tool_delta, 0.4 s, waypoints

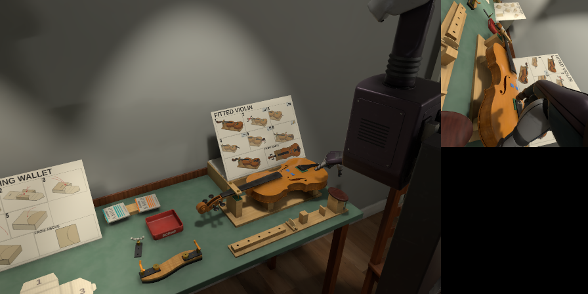R 423 762 1158, -11 92 37, -96 -19 19, 58, tips 13 -9 104, 13 86 105, 5 37 62, -8 33 56, -18 33 50. Base. Camera 903, -1 49 87, 100 1 0

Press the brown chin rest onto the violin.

R537462478485474447500t500500500i500502499m500500500r500500500l500500500 B500500500
